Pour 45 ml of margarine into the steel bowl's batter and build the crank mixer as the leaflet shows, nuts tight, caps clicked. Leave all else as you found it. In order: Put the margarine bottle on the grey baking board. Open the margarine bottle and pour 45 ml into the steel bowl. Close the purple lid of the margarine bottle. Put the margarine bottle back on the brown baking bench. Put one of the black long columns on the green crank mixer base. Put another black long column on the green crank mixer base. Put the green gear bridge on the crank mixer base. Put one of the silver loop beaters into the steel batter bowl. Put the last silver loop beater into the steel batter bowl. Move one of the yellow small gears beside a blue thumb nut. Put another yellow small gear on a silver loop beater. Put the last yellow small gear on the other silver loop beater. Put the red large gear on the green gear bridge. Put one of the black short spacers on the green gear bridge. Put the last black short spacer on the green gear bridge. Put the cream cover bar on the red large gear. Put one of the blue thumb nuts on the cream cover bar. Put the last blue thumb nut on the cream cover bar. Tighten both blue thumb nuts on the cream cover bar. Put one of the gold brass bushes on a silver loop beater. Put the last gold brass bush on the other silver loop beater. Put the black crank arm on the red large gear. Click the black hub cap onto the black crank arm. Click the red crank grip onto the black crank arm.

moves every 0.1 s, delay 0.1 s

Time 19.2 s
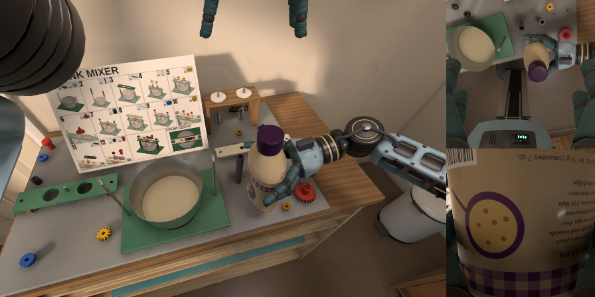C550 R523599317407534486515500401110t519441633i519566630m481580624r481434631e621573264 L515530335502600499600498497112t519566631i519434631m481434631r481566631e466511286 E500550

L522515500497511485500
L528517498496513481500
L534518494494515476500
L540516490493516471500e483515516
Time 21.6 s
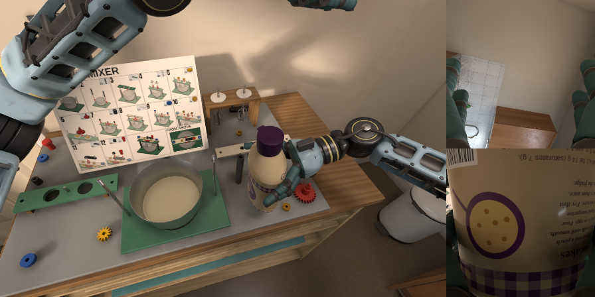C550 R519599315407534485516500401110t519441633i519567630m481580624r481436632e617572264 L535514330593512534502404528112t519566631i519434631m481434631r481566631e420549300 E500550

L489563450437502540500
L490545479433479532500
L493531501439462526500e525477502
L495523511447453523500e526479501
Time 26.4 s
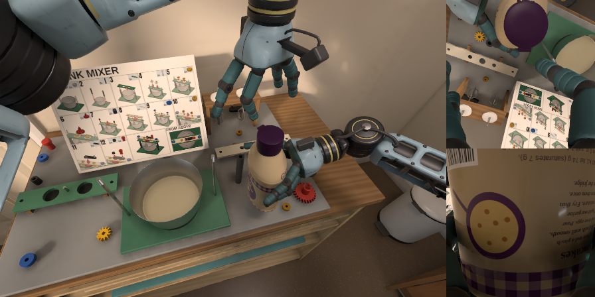C550 R523599317407534486515500401109t518442633i519567629m481580624r481437632e621573264 L518559327499600500419499442066t519508629i519425627m481425627r481575627e450523299 E500550

Lt500474479
hold
hold
L493512499500502499500
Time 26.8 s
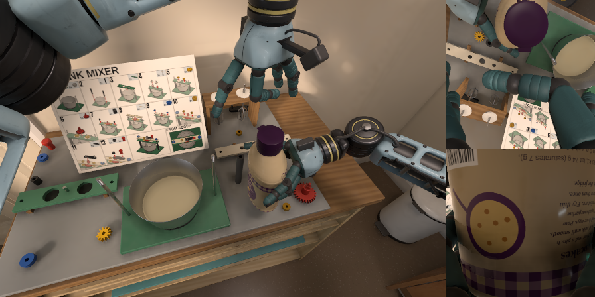C550 R523599317407534486515500401109t518442633i519567629m481580624r481437632e621573264 L518559327499600500419499442034t519476605i519425627m481425627r481575627e450523299 E500550

L488524499500503499500
L484534500500505499500
L484536499500505499500
L490534498e486513505
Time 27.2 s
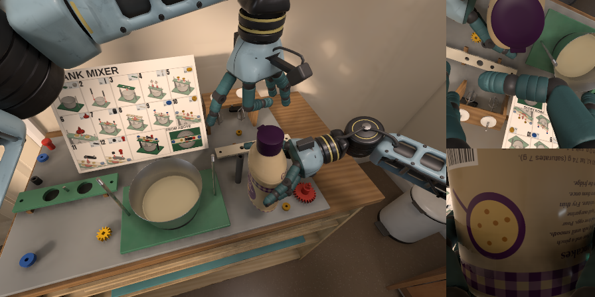C550 R523599317407534486515500401109t518442633i519567629m481580624r481437632e621573265 L515568327500600500417500445034t519475604i519425627m481425627r481575627e443529301 E500550

L496528495
L502518491
L505508488
L506501488
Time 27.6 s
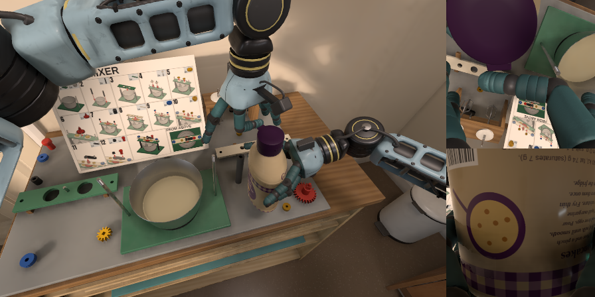C550 R519598315407534485516500401109t518442633i519567629m481580624r481437632e617572264 L510577324501600500416500446034t519475604i519425627m481425627r481575627e437530300 E500550

L505497490
L503495492
R499499499500500499500 L502493494t500500499
L501491495t500500498
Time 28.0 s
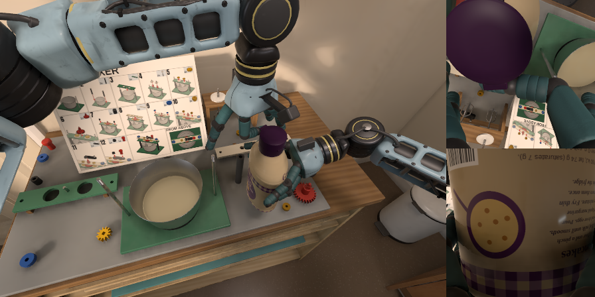C550 R523599317407533486515501401109t517442633i519567629m481581623r481437632e621572264 L516577323501600500416500446034t518476605i519425627m481425627r481575627e442531302 E500550

Rt502521504r500507503 L501490495t500499496
L501489495t500497494
L501488495t501496492
L502486494t501494490
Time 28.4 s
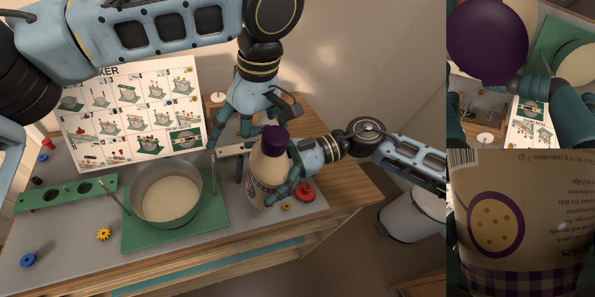C550 R519598315407533485516502401110t518441633i519567629m481582622r481436632e618572263 L512574321500600500416500446036t518477606i519425627m481425627r481575627e439529299 E500550

L502485494t501493488
hold
Lt500497497
Lt499498501
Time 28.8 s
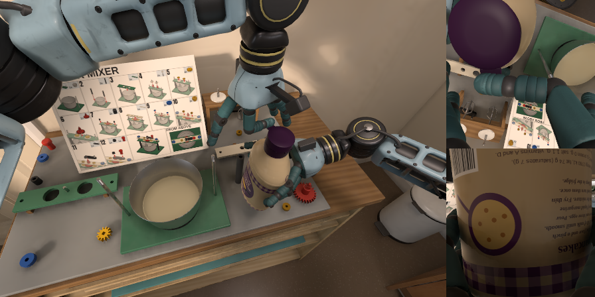C550 R519598315407533486516503401108t518441633i519566630m481583622r481437632e618572263 L513571320500600500416500445032t519473600i519425627m481425627r481575627e440528299 E500550

Lt499500504
L500497497t499503505
L501497496501501500500t500505504
L504495490t501505503
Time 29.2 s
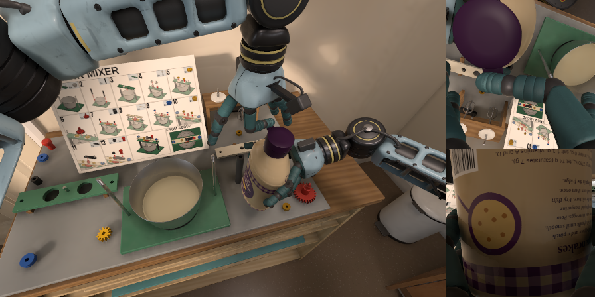C550 R523599317407533486515503401109t518442633i519566630m481583622r481437633e621572264 L517571321500600500416500446034t517475606i519425627m481425627r481575627e444528301 E500550

L509492483t502505500
L512490477500502500500t502503498
Rt501522503i499460505m500496503r499504501 L514490474t502500496
Rt502523503i499461505r499502500 L515493473t502496495
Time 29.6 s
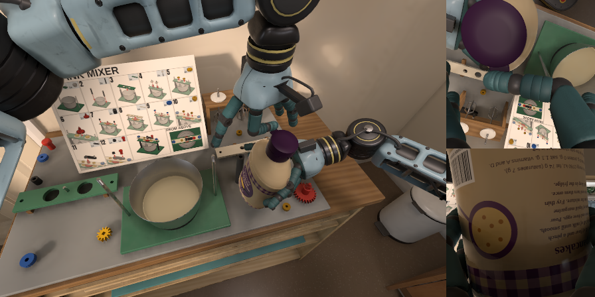C550 R520598315407533486516505401107t517440633i519563631m481588618r481441634e618572262 L516568314500600500416500446038t519479605i519425627m481425627r481575627e442526298 E500550

Rt502525503i499464504r499500500 L515498473t502492494
Rt502520503i500471503m500475515r500502500 L515504474t501490494e511496497
Rt501518500i500468500m500466515r500513501 L513508477t500491497
Rt500513496i500481497m500463512r500520501 L509509482t497495501
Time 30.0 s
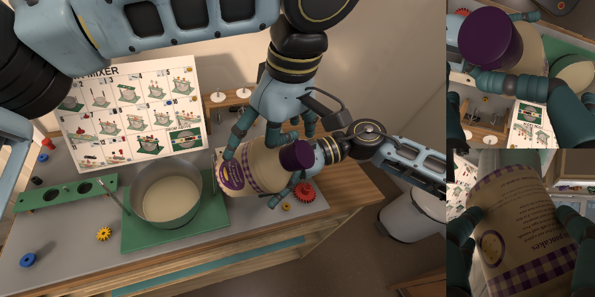C550 R523599317407533487515503401059t518459636i519535635m481581623r481438633e621573264 L525569309500600500415500447029t520471599i519425627m481425627r481575627e450525299 E500550

R496499499m500466509 L506506486t495503508
Rt500483497i500531497m500502498r500487493 L502502491501501500500t495514516
R493496499t500486499i500523498m500471503r500519499 Lt498524521
Rm500466502r500523499 Lt502523519
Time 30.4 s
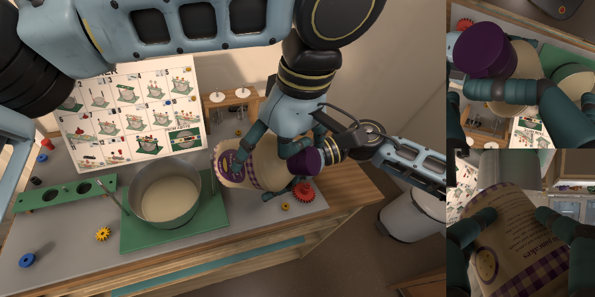C550 R523600317406533487515504401068t518456632i519541634m481568627r481436629e620573264 L527569305501600501415501447033t515475605i519425627m481425627r481575627e449525299 E500550

Rt500499499m500462502r500529500 Lt505524513
R497496500496499498500m500463501r500531500 Lt506517509
R498499499500500500500m500462500r500531500 L498499499500500500500t506507505
Rm500462499r500531500 Lt507493500
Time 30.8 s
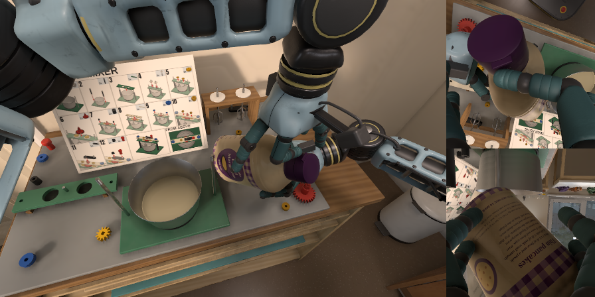C550 R524600317406533488515505401073t518455631i519544632m481554629r481446628e621573263 L527569305501600500415501447048t520489610i519425627m481425627r481575627e449525299 E500550

Rm500469497r500529499 Lt504481494
Rm500473497r500529500 L498500497t497481494
Rm500476498r500528500 Lt492480487
Rm500480498 Lt491484481
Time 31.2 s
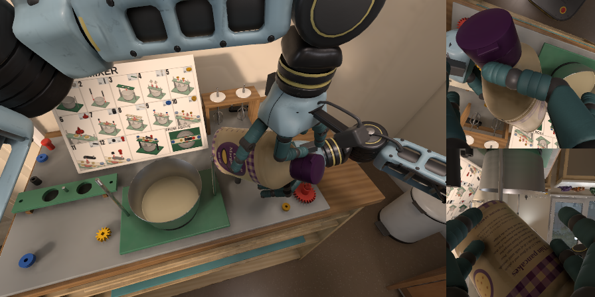C550 R524600317406533489513505401073t518455631i519544631m481534630r481456629e621572262 L527569305502600500415502447027t520469604i519425627m481425627r481575627e449525299 E500550

Rm500486499r500524500 Lt493490483
Rm500500501r500514500 Lt496495488
Rm500510502r500499502 Lt498498494
Rm500518502r500485503
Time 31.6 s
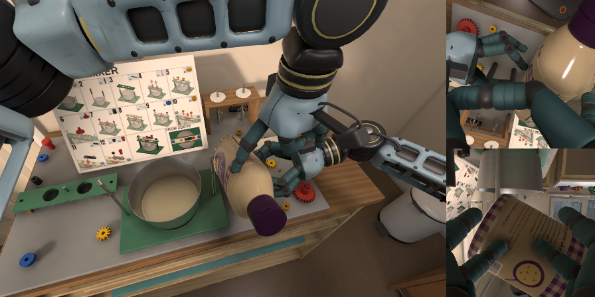C550 R522600317406533488515504401073t518455631i519544631m481526630r481478629e621573263 L526569305502600501415502447018t513459587i519425627m481425627r481575627e450525299 E500550

Rm500517501r500480502
Rm500513500r500482501
hold
hold
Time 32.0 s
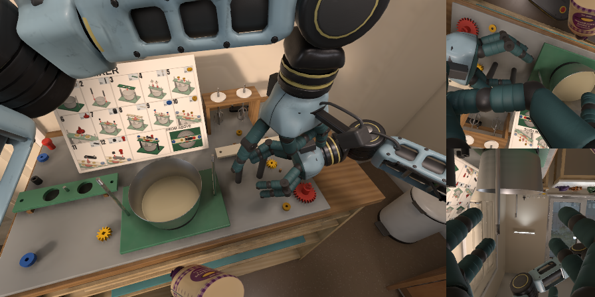C550 R520599315407533486516504401073t518455631i519544631m481543631r481458632e618572263 L523568304501600501416501446018t513458587i519425627m481425627r481575627e447524297 E500550

Rr500497499
hold
hold
hold
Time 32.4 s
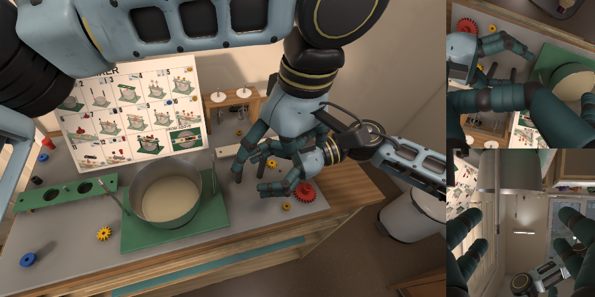C550 R520599315407533486516504401073t518455631i519544631m481544631r481455631e618572263 L523568304501600501416502446018t513458587i519425627m481425627r481575627e447524297 E500550

hold
hold
hold
hold
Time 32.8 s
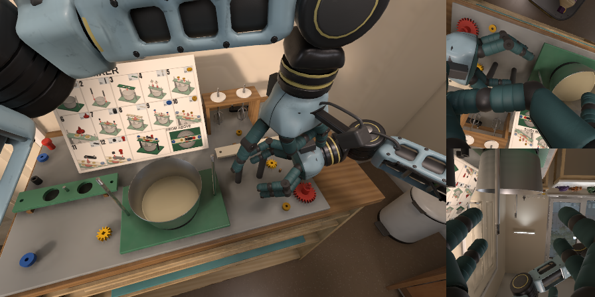C550 R524600317406533487515504401073t518455631i519544631m481544631r481455631e621573263 L527569305501600501415502447018t513458587i519425627m481425627r481575627e450525299 E500550

hold
hold
hold
hold
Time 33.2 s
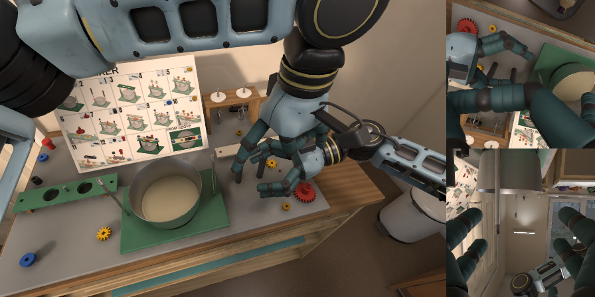C550 R520599315407533486516504401073t518455631i519544631m481544631r481455631e618572263 L523568304501600501416502446018t513458587i519425627m481425627r481575627e447524297 E500550

hold
hold
hold
E503501
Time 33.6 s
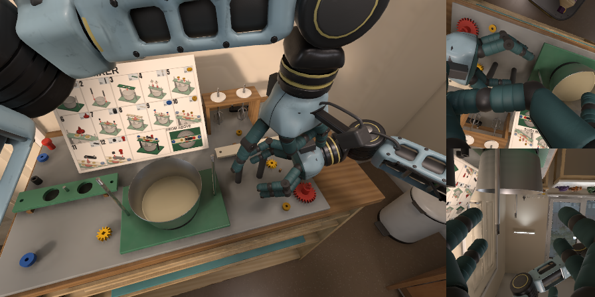C550 R520599315407533486516504401073t518455631i519544631m481544631r481455631e618572263 L523568304501600501416502446018t513458587i519425627m481425627r481575627e447524297 E500550

E519510
E548526
E580543
E602555
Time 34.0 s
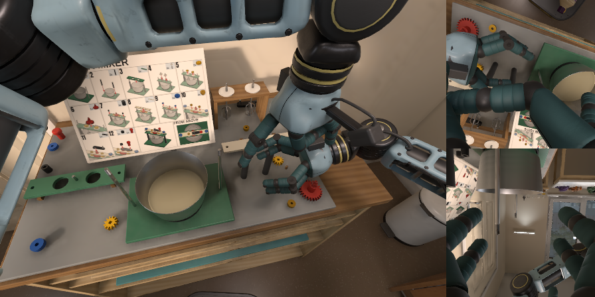C551 R523599315406533490512504401073t518455631i519544631m481544631r481455631e619572258 L526568303501600501414502450018t513458587i519425627m481425627r481575627e449524300 E509555

E607557
E591549
E560532
hold
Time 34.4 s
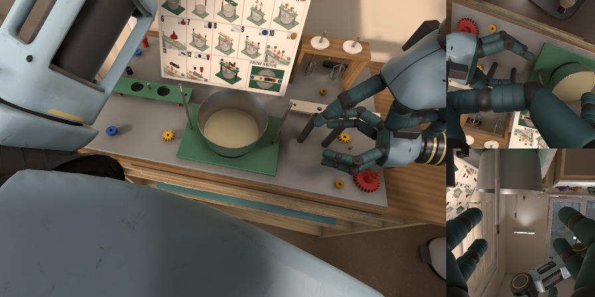C564 R560597298410533529471504405073t518455631i519544631m481544631r481455631e625570208 L558566286502600500401502489018t513458587i519425627m481425627r481575627e486522314 E533568

hold
hold
hold
hold
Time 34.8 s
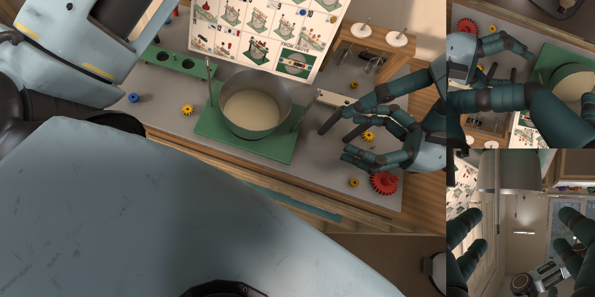C569 R564596288416533543456504410073t518455631i519544631m481544631r481455631e614569189 L560565277502600500400502504018t513458587i519425627m481425627r481575627e494521316 E535569

hold
L498485499t500506509i500516505m500515505r500485505
L497472500500499500500t502529532i500526504m500525504r500475504
L491469502500493500500t503564545i500511503m500511503r500489503
L484477504500486500500t504591534i500497500m500497500r500503500
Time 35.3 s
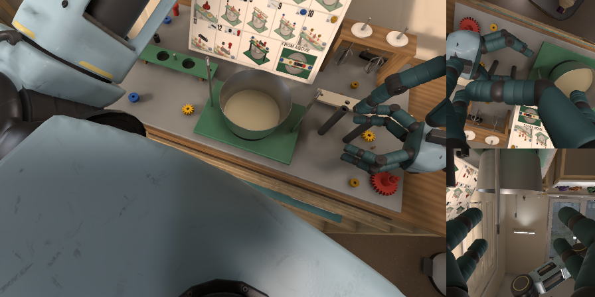C569 R564596288416533543456504410073t518455631i519544631m481544631r481455631e614569189 L559558277502600500400502502027t514486619i519443631m481443632r481557632e493518314 E535569

L479487506500481500500t502575514
L477493507500479500500t503549498
L476496507500478500500e480492509
L476498507500478500500
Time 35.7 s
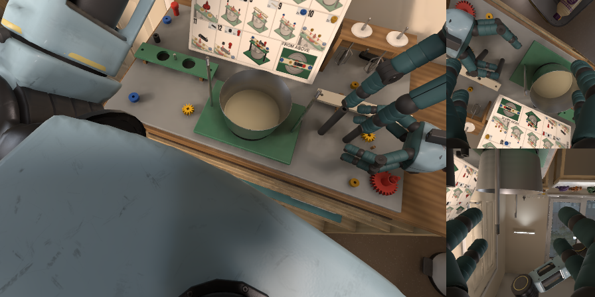C569 R564596288416533543456504410073t518455631i519544631m481544631r481455631e614569189 L551554280502600500404502474112t518565632i519434631m481434631r481566631e487515318 E535569

L476498506500478500500
L476498507500478501500
L477498507500478501500
L477498507500478501500
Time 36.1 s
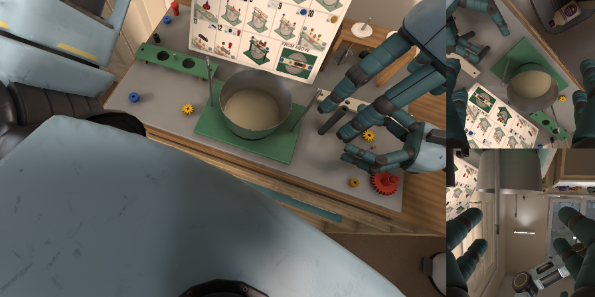C569 R564596288416533543456504410073t518455631i519544631m481544631r481455631e614569189 L544554282502600501413502451112t518566632i519434631m481434631r481566631e479513321 E535569

L476497507500478500500
L476497507500478500500
L476498507499478500500e477495505
L477498506499479501500e477494504
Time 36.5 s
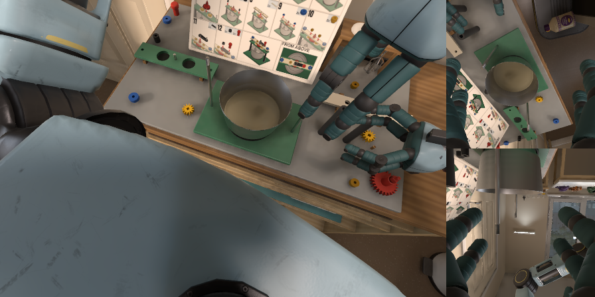C569 R564596288416533543456504410073t518455631i519544631m481544631r481455631e614569189 L535553285502600501432502427112t518566632i519434631m481434631r481566631e471512323 E535569

L477498506500479501500
L477498507500478501500
L477498507500478500500
L476497507500478500500
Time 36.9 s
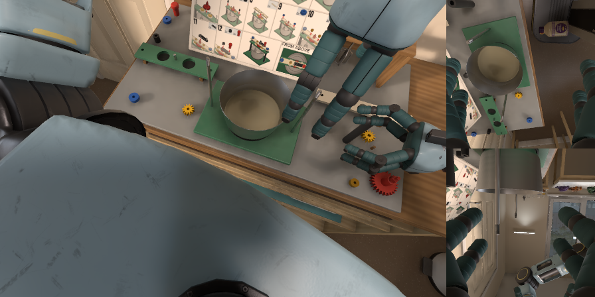C569 R564596288416533543456504410073t518455631i519544631m481544631r481455631e614569189 L527552287501600501454501411112t518566632i519434631m481434631r481566631e462510324 E535569

L476497507500478500500
L476498507500478501500
L477498507500478501500
L477498506500479501500
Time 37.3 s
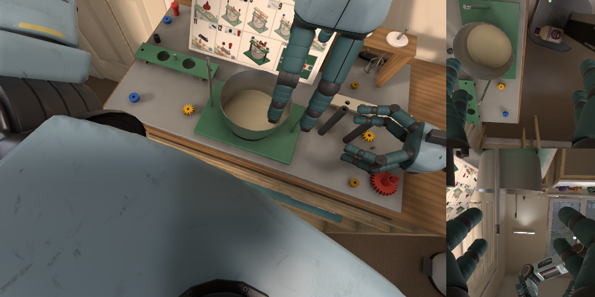C569 R564598291416533543456504410073t518455631i519544631m481544631r481455631e614571192 L520554293500600501480501402112t518566632i519434631m481434631r481566631e454512328 E535569

L477498506500479500500
L477498507500478500500
L477498507500478500500e474500497
L477498507500478500500
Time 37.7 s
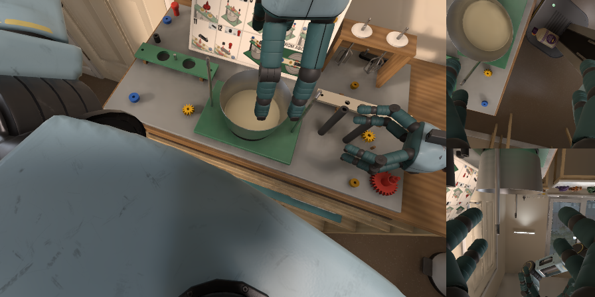C569 R564598291416533543456504410073t518455631i519544631m481544631r481455631e614571192 L513554295501600501504501400112t518566632i519434631m481434631r481566631e445513328 E535569

L477497506500478500500
L477497506499478501500
L477498506500479501500
L477498507500479501500
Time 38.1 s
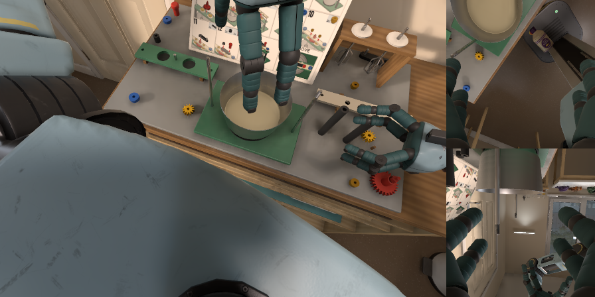C569 R564598291416533543456504410073t518455631i519544631m481544631r481455631e615571192 L505553298500600500531500405112t518566632i519434631m481434631r481566631e436514326 E535569

L477498506500478500500
L477498506500478500500
L477498506500478500500
L477498507500479501500
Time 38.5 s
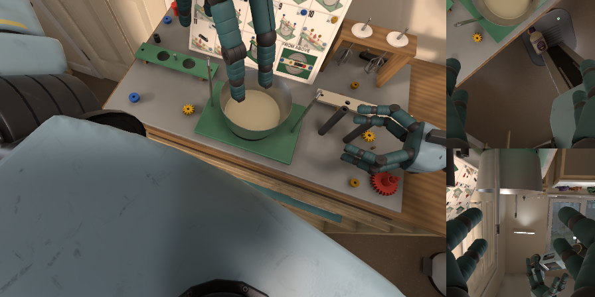C569 R564598291416533543456504410073t518455631i519544631m481544631r481455631e615571192 L497552301500600500556500417112t518566632i519434631m481434631r481566631e427517325 E535569

L478498506500479501500
L479498506500480501500
L482498505500482500500
L486498504500486500500
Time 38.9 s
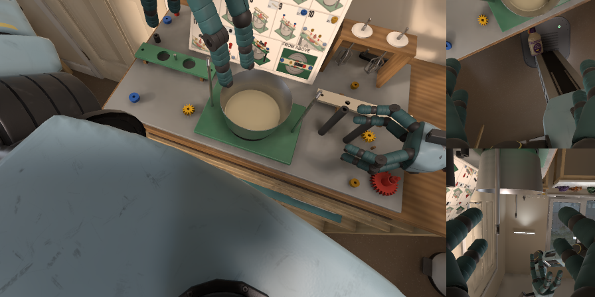C569 R564598291416533543456504410073t518455631i519544631m481544631r481455631e615571192 L490552303500600500575500434112t518566632i519434631m481434631r481566631e420521323 E535569

L491499502500492500500
hold
hold
hold
